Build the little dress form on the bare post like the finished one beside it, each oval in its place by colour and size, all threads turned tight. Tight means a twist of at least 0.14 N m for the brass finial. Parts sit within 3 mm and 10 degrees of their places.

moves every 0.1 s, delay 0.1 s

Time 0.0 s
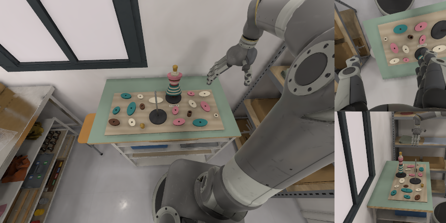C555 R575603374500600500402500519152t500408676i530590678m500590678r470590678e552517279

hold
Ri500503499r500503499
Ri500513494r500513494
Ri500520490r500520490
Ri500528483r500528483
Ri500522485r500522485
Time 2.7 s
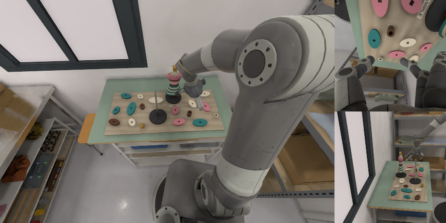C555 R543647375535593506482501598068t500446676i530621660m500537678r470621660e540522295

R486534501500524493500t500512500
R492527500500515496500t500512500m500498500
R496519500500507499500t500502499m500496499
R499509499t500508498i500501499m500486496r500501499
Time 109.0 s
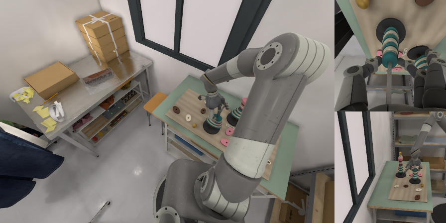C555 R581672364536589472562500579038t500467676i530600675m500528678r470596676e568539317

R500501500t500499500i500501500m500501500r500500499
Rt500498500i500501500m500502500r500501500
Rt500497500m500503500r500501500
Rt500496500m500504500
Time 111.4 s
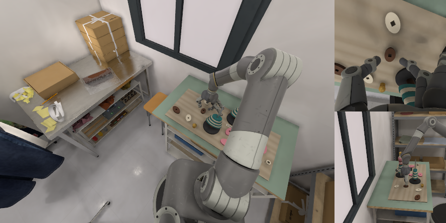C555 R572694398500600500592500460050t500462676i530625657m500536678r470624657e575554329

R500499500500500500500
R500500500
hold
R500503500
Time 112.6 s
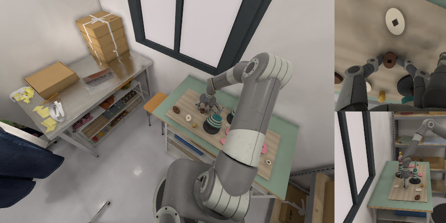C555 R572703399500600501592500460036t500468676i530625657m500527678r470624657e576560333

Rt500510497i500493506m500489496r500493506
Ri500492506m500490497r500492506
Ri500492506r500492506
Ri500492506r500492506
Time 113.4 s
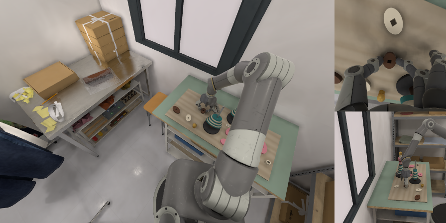C555 R572701398500600500592500461033t500469676i530606670m500525677r470607669e575559332

R501458493500493500500i500492504r500492505
R502447491500490500500r500491504
R504442489499487500500e502468468
R504441487499486500500i500497501m500489497r500496502e502470466
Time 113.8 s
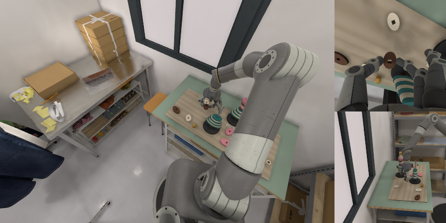C555 R573681395501600501596500473032t500470676i530597675m500526677r470597675e575547323

R505441486499485500500
R504441484499484501500
R504442483499484501500
R505444479499484500500
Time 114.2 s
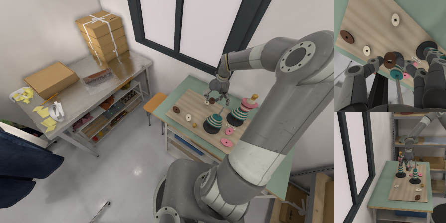C555 R576652387501600501600499499032t500470676i530595676m500526677r470595676e572531303

R507448474499483500500
R510453467499483501500
R511466462498485501500
R511485462499486501500
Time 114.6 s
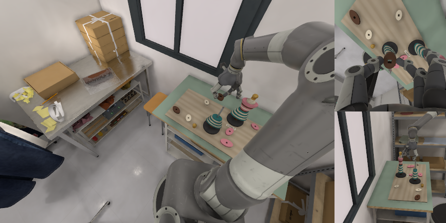C555 R580632374501600501597499524032t500470676i530595676m500526677r470595676e565521285

R508500469499489501500
R505507480499493500500
R502508490
R500505496499499500500
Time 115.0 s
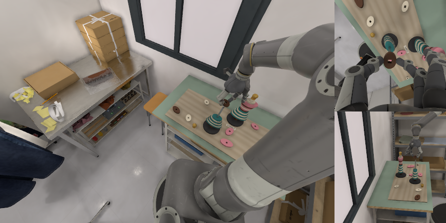C555 R582633364500600501594500535032t500470676i530595676m500526677r470595676e561518278

hold
hold
R501502501499502500500
R501505501499504500500
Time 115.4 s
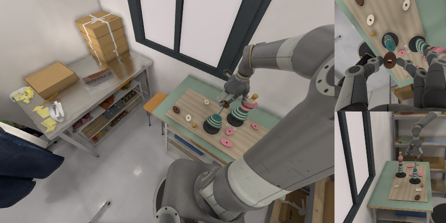C555 R582634363500600500594500535032t500470676i530595676m500526677r470595676e561518278

R501508501500503500500
R500510500
R500511500e507502502
R500511500
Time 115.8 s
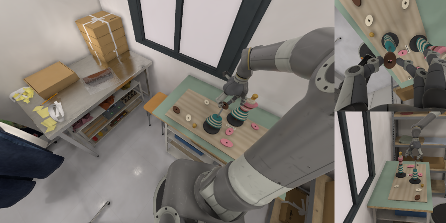C555 R582638364500600500595500532032t500470676i530595676m500526677r470595676e563519280

R500509500
R500506500500498500500
R500504499500490500500
R500502499500480500500
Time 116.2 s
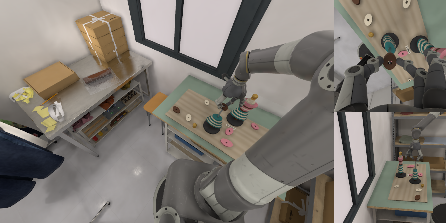C555 R582641364500600500594500535032t500470676i530595676m500526677r470595676e565520282

R500500500500470500500
R500500500500465500500
R501502500500472500500
R500504500500481500500
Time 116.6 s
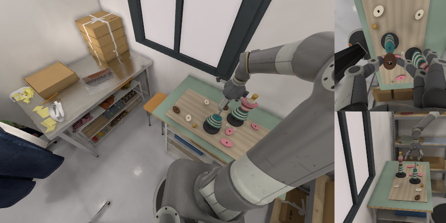C555 R582641364500600500569500573032t500470676i530595676m500526677r470595676e567520281

R500507501500490500500
R501510501
R501513501498501497500
R500514501495501493500
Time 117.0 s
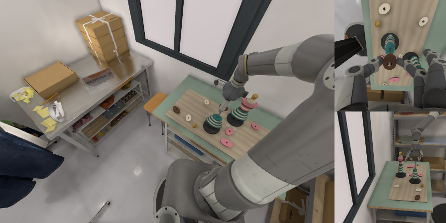C555 R582645364500600499559500581032t500470676i530595676m500526677r470595676e568521282

R499517501493501490500
R499519502492500488500t500507499m500491498e505511528
R499521502491500487500t500506499m500493498
R499522502491500487500t500507498m500491498
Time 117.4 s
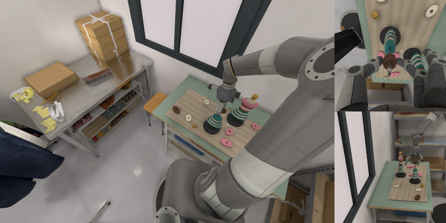C555 R581652364516598488559500581033t500470676i530595676m500526677r470595676e570525291

R499522502492500488500m500490497
R499522501492500489500t500509497
R500521501494500491500t500507498m500492498
R500520500496500493500t500508498m500491498
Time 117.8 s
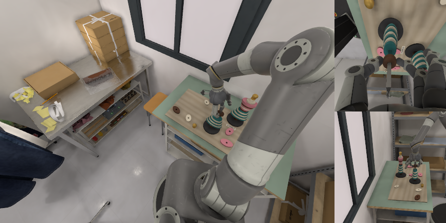C555 R581663365533591475560500580032t500469676i530595676m500525677r470595676e569534309

R500516500498499496500t500509498m500490497
R500512500
R500508500500500500500
R501505500t500506498m500492498
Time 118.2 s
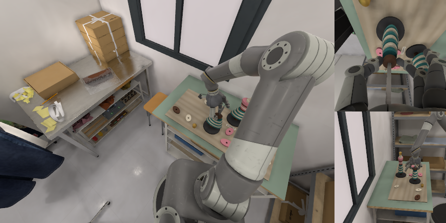C555 R581668365537589473559500581032t500470676i530595676m500525677r470595676e569537314

R501503500t500502499m500497499
R501502500t500499500m500501500
Rt500498500m500502500
Rt500497500m500503500
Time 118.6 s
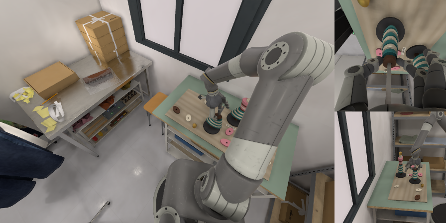C555 R581670365537589473559500581035t500468676i530595676m500526678r470595676e569538315

Rt500496500m500504500
Rt500495500i500514493m500506500r500515492
Rt500497500i500520489r500519489
R498498500t500499500i500520488r500519489
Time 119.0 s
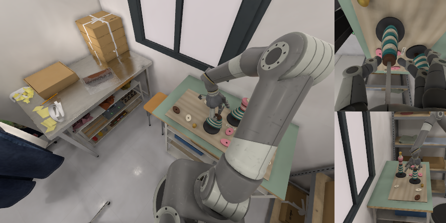C555 R581670365537589473559500581044t500464676i530602673m500531678r470602673e569538315

R495494502500501500500i500515489r500515489
R496487501501505501500i500511491r500511491
R504477494502513503500r500505496
R514470482503520504500t500498500i500504496m500503501r500507494
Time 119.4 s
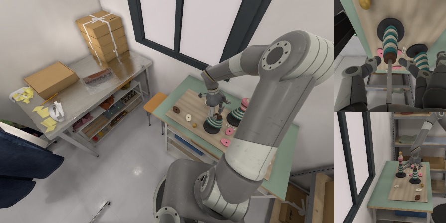C555 R580665364534590472564500577047t500463676i530621660m500533678r470618663e568536313

R522469467505526505500i500502498e509478458
R529474459507529506500m500503500
R538482457509527506500r500503497
R547490463509521505500
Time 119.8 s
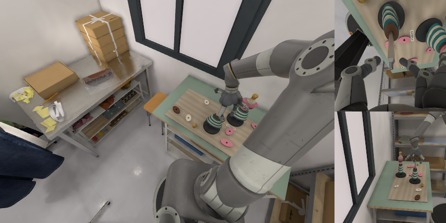C555 R590653350515595471589500546051t500462676i530624657m500536678r470623659e571527297

R556494477507512503500i500501500
R562495491505505502500r500504496
R565496500504501502500
R566497504504499501500
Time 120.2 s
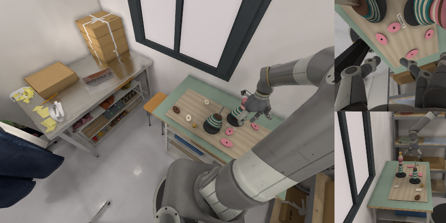C555 R616650342506598480595500531052t500462676i530625656m500536678r470622660e574524285

R565498506504497501500e533515501
R563500509504496501500e535518502
R564503511504496500500e535522506
R562509514504495500500e537527508
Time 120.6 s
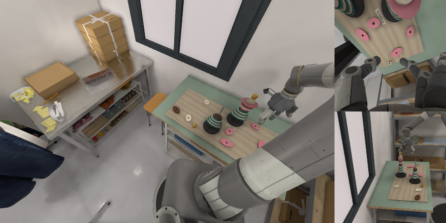C555 R644650345504599486594501535052t500462676i530625657m500537678r470622660e589531286

R558517517505494501500
R549529520505494501500
R531544522505494501500
R511554523505495501500
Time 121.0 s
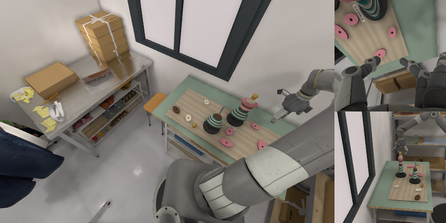C555 R668660353502600493590501543052t500462676i530625657m500537678r470622659e606545291

R495558522505496501500
R486555518504497500500
R482547513503498500500e509518508
R483537510503498500500e507514505
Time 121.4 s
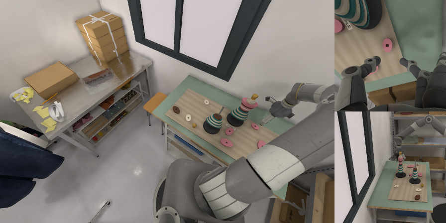C555 R666684361500600498588501548052t500462676i530625657m500537678r470622659e615559297

R489525506e504510504
R494515503e502506503
hold
R499501500
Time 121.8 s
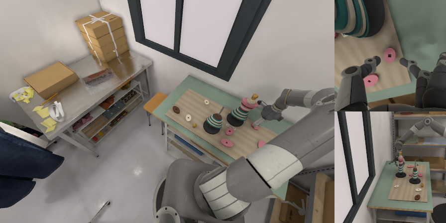C555 R662694363500600500587500549052t500462676i530625657m500537678r470622659e618565299

hold
hold
R500507500
R500515500
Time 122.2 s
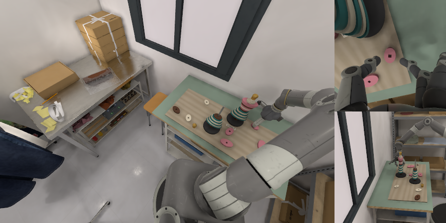C555 R663694363500600500587500549052t500462676i530625657m500537678r470622659e618564299

R500519501
R500519501t500504500m500496500r500503497
R500514500500500499500t500512500m500488500
R499509499
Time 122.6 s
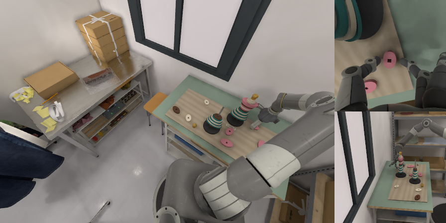C555 R663702363500600500587500549048t500463676i530625657m500535678r470622660e619569301

Rt500503499m500498499r500503497
Rt500507498i500497503m500494498r500501499
R502504501t500509498i500493506m500490497r500496503
Rt500510498i500492506r500493505
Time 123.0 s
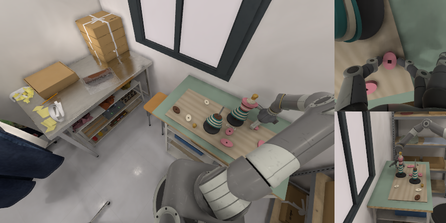C555 R662703363500600500587500549036t500467676i530622659m500526677r470619662e620570302

Ri500492506r500493506
Ri500492506r500496503
Ri500492505r500498501
R501498501i500492505
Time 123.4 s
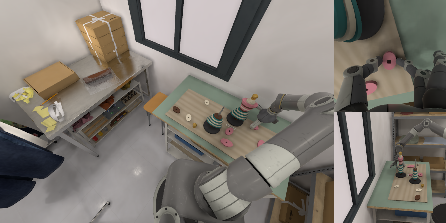C555 R662703363500600500587501549035t500467676i530613666m500526677r470610669e620570302

R501490501i500492505r500497502
R499475501t500509498i500492505r500495503
R497461501i500492505m500490497
R497449502i500492504e488472488
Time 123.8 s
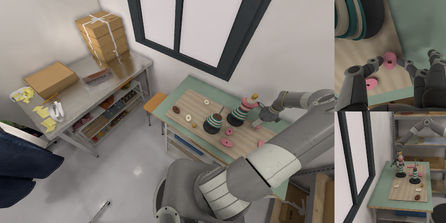C555 R662695364501600500587499549035t500469676i530603672m500527677r470606671e618566301

R496443503r500497501
R494440503500499501500
R491439503500498501500i500497501r500497501
R489438503r500495502
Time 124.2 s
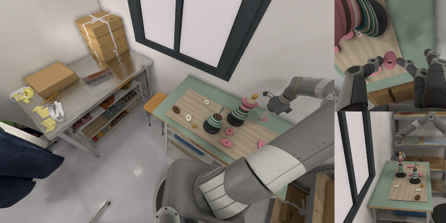C555 R660670365501600501587499550035t500469676i530597675m500527677r470602673e611553295

R488439503499498500500r500494503
R484441502499496501500e480476489
R479442502499495501500e479477487
R472446500500494501500
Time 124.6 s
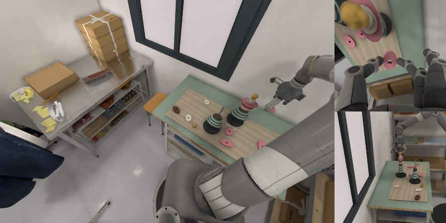C555 R653644366501600501584499554035t500469676i530595676m500527677r470596676e601541290

R463451500500493501500
R455459499499491500500
R448468500499488501500
R443480502499487501500
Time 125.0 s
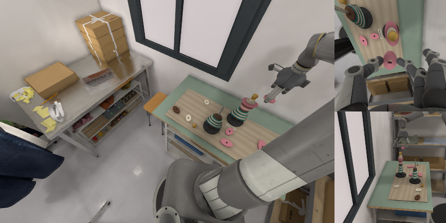C555 R636623366501600501577498564035t500469676i530595676m500527677r470595676e588529284

R440491503499488501500
R439503502499490501500
R441513501499493501500e480491494
R443519498499496501500e483493494
